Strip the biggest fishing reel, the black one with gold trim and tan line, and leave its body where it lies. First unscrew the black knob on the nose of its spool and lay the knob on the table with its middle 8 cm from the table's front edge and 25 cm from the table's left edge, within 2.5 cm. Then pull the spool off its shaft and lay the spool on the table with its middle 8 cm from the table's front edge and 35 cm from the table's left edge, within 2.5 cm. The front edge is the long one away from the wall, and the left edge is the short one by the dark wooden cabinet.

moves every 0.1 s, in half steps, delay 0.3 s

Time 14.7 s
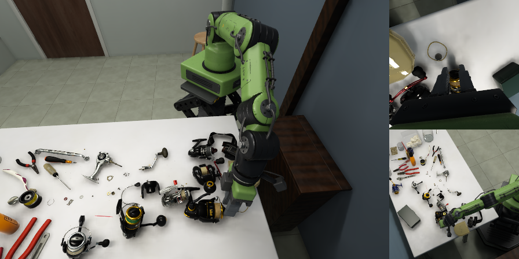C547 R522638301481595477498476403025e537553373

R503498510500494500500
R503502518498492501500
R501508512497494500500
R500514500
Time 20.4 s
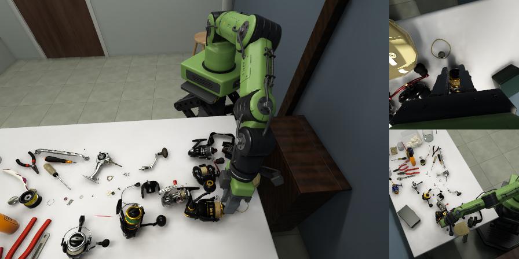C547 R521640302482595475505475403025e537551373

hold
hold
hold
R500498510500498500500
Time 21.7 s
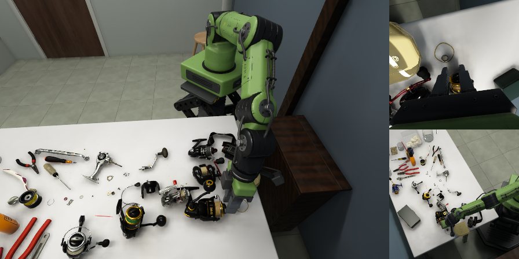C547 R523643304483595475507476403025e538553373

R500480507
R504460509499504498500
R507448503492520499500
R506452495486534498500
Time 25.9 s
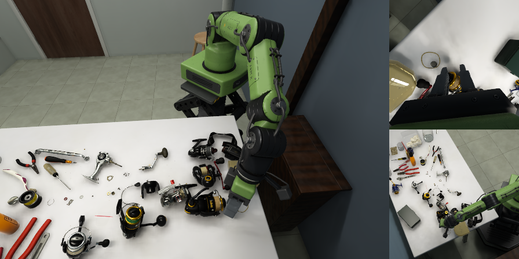C547 R523637300478593472468466412025e539552374

R502500513509466506500
R497498507
R500498503e504504499
Re503506498
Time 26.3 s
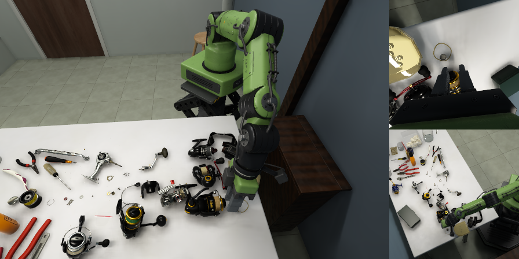C547 R524638304483595475508476403025e538548374

hold
hold
R498498511490494497497
R497500520480490497500
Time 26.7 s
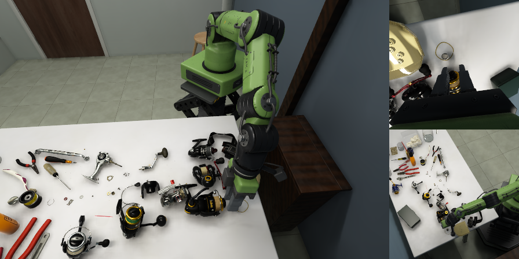C547 R524638304483595475509476403025e539549374

R495506521478492496500
R497514517482498498500
R496520508489500498500
R497518502
R497514502
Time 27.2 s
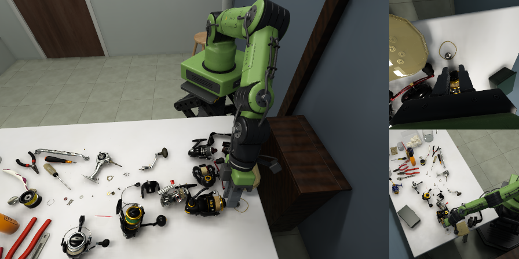C547 R523639307487592463513464408022e542543377

R497510502
R499504496
R500498490500500500484
R500498490
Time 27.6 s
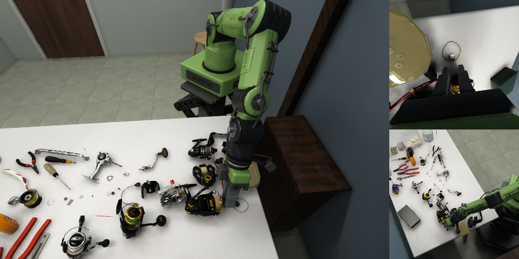C547 R523643307487591459513461409022e542545376

hold
hold
hold
hold
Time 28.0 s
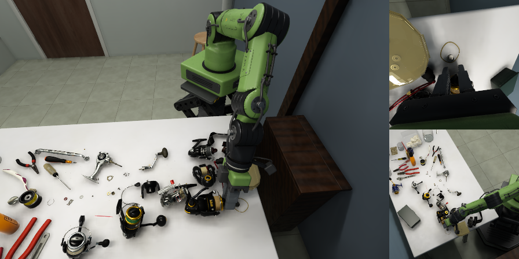C547 R523644306487591460513461409022e541546376

R500498503503500500500
R500498503517500503500
R501500504531502505500
R501498504538502505500
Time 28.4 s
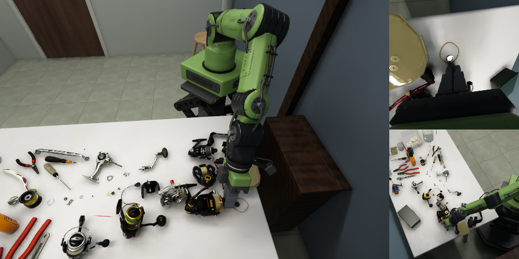C547 R523644306487591460513461409008e541546376

R501498504538500505500
R502498503524500502500
R505498504
R512496506
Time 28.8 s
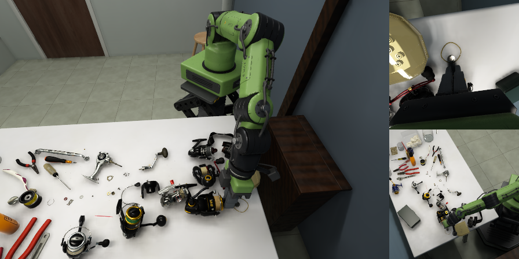C547 R523644306485596477512479403008e538552373

R516496506497500500500
R512496503496500501500
hold
R500498503
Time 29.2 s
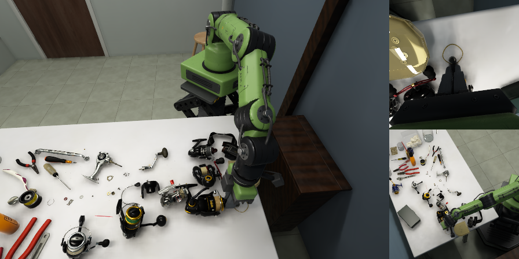C547 R525644307484598487513489401008e537557372

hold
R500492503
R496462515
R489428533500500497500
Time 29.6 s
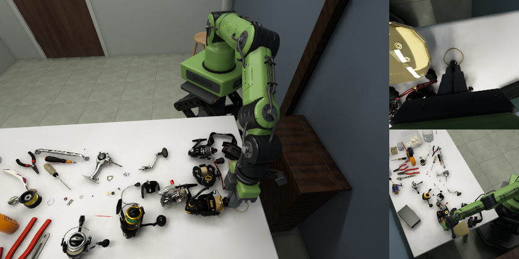C547 R526644307483598486513488402008e538556372

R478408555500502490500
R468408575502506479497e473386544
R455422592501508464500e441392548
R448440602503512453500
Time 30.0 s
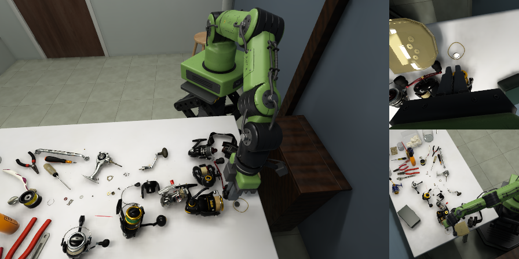C547 R524633313486598486512487402009e538542377

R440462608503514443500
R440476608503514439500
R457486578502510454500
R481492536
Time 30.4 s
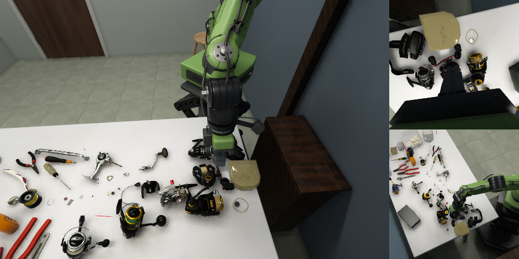C547 R514620333515598486500486401002e521523387

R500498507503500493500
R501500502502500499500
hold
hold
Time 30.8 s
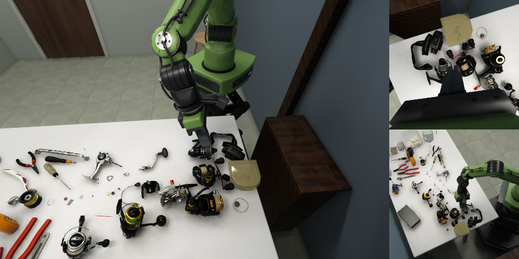C547 R509618342534593486493487401002e508521390

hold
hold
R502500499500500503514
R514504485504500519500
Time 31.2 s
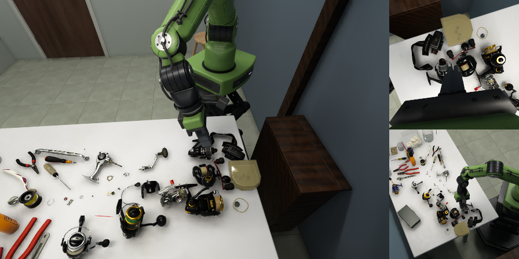C547 R508619342533593486493488401002e508521390

R527510468506502540500
R535516460509502557500
R531518461512502568500
R527518463513502572500
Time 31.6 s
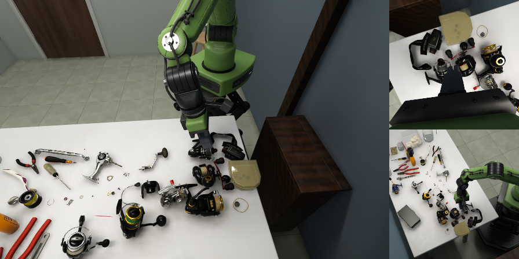C547 R511620339521597488494489401002e516521389

R524518465512502571500
R523522471508502563500
R524528475507502554500
R521534485505502538500
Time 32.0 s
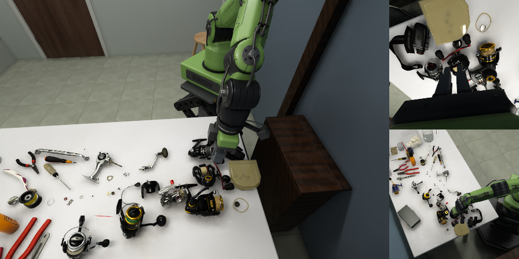C547 R516624332480598497496496400016e537526385

R517536493501500522500
R508524497500500510500
R503508500500500503500
hold
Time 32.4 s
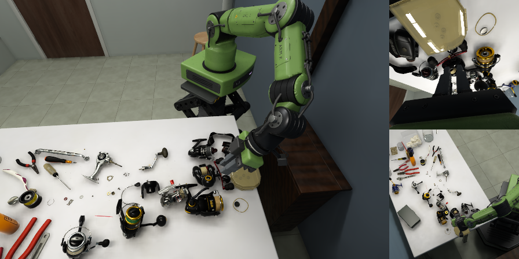C547 R521631327448585502496500400016e558547381

hold
R498510501
R497522500
R497530500
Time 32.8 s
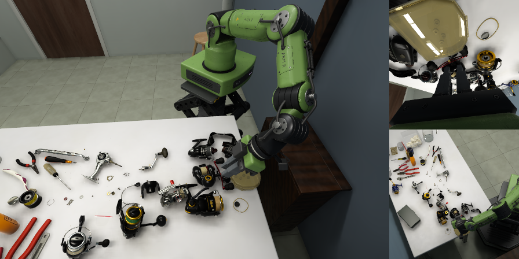C547 R522633327447585502496500400016e559548381

R498528501
R500524503
R500518503
R500510503
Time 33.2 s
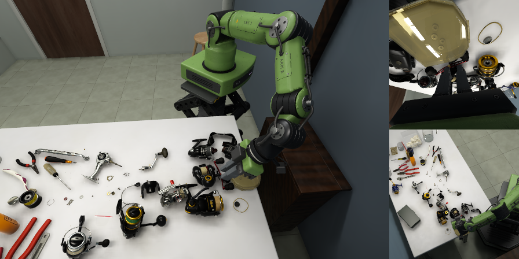C547 R521638327447585502496500400016e559552379

R500504500500500500484
hold
hold
R500498503
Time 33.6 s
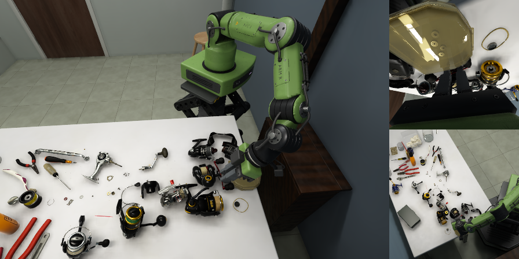C547 R521641327447585502496500400016e558554379

hold
hold
hold
R499496508
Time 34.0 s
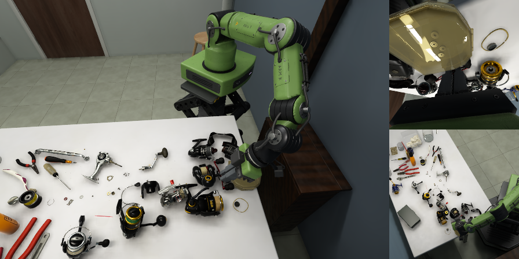C547 R521642327447585502496500400008e558555379

R499496516
R498496524
R495496528
R495496528
R496492525
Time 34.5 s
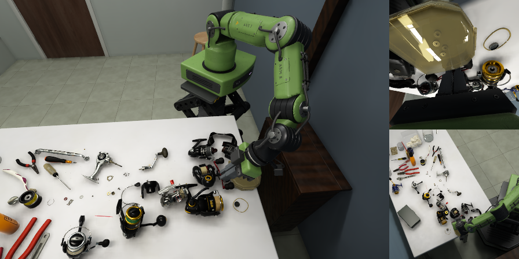C547 R522641329447585502496500400008e560552380

R496484518
R495474511
R496462508
R497454507
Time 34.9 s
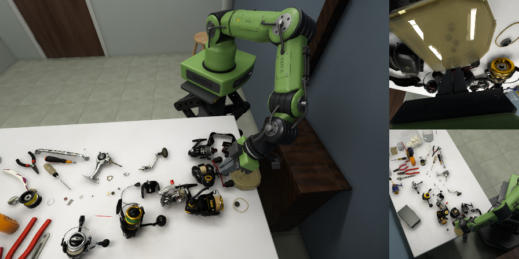C547 R521641334447585502496500400008e561549381

R499466506
hold
hold
hold
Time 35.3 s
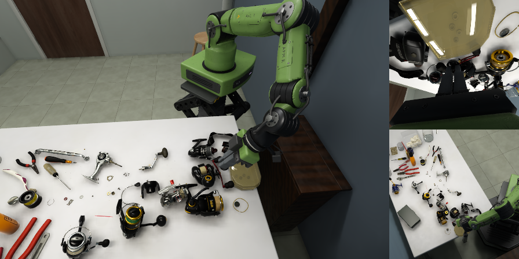C547 R520634335447585502496500400008e561543384

hold
R491466509
R482436520e503454525
R463428541499504498500
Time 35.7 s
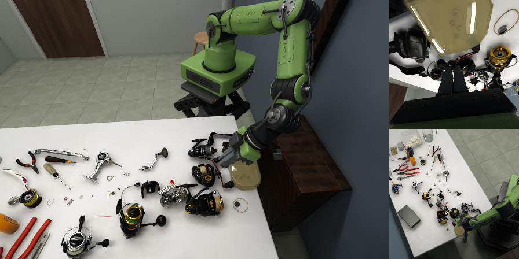C547 R520633335447585502496500400008e561542384

R444442563500510500500
R429460576500516500500
R422476583501518502500
R422490586501520502500
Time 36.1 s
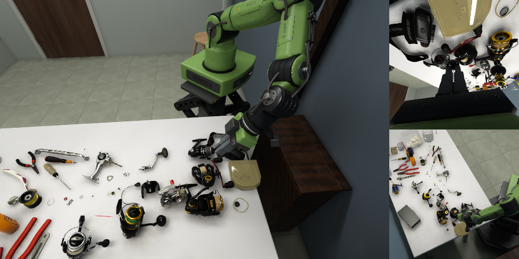C547 R514620343447585503493499400008e560531390

R422498586500522500500
R422506586500522500500
R423514585500522500500e467494489
R430528578500520500500e469510478
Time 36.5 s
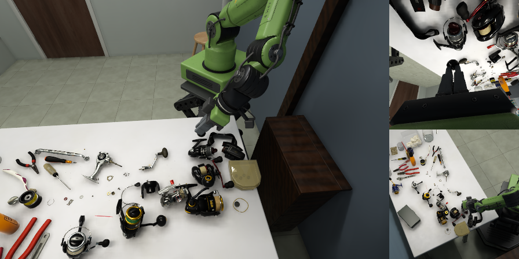C547 R498618361448585511479499402008e554523393

R440544568500516500500e469526468
R456560549500512500500
R472568530500508500500
R486564515
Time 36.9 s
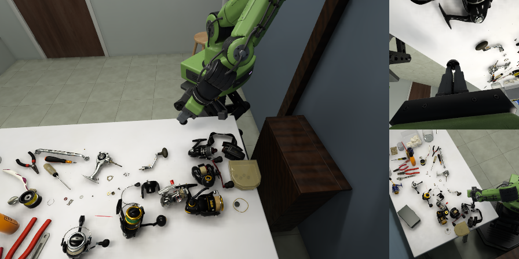C547 R485622375450585517467499406008e549522391

R494554509
R496540505
R498528504
R498514501
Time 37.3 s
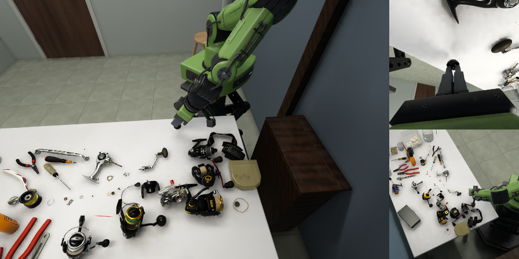C547 R480636381451585520462500407008e544532383

R500504500
hold
hold
hold
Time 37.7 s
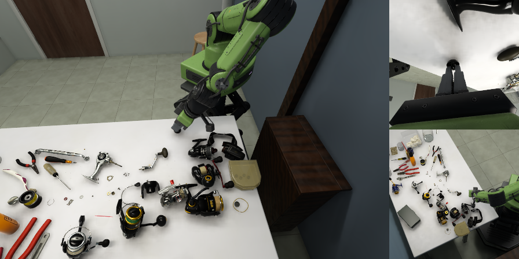C547 R479642381451585520462500407008e543538379

hold
hold
R500498500
hold
hold
hold
R498498501500500500514
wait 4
